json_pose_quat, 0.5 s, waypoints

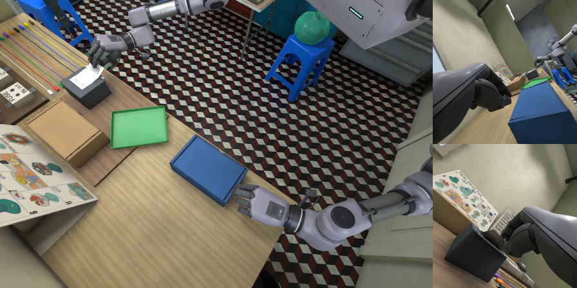R 642 -445 909, 84 9 -54, 51 23 83, 0, tips 15 40 123, 21 52 124, 5 50 123, -12 41 57, -27 38 52. L 417 220 937, 36 -62 -70, -51 49 -70, 0, tips 15 -41 124, 21 -52 125, 5 -49 124, -12 -41 60, -27 -39 55. Base. Camera 568 300 1506, -26 -37 -89, -88 48 6
{"right": {"position": [0.642, -0.445, 0.909], "rotation": [0.350, 0.527, 0.702, 0.329], "gripper": 0.000, "thumb": [0.015, 0.040, 0.123], "index": [0.021, 0.052, 0.124], "middle": [0.005, 0.050, 0.123], "ring": [-0.012, 0.041, 0.057], "little": [-0.027, 0.038, 0.052]}, "left": {"position": [0.417, 0.220, 0.937], "rotation": [0.062, -0.324, 0.862, -0.386], "gripper": 0.000, "thumb": [0.015, -0.041, 0.124], "index": [0.021, -0.052, 0.125], "middle": [0.005, -0.049, 0.124], "ring": [-0.012, -0.041, 0.060], "little": [-0.027, -0.039, 0.055]}, "base": [0.000, 0.000, 0.000]}

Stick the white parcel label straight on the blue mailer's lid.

{"right": {"position": [0.626, -0.407, 0.974], "rotation": [0.329, 0.484, 0.731, 0.351], "thumb": [0.016, 0.050, 0.120], "index": [0.020, 0.047, 0.122], "middle": [0.005, 0.046, 0.121], "ring": [-0.012, 0.042, 0.056], "little": [-0.027, 0.039, 0.051]}, "left": {"thumb": [0.016, -0.044, 0.123], "index": [0.021, -0.049, 0.124]}}
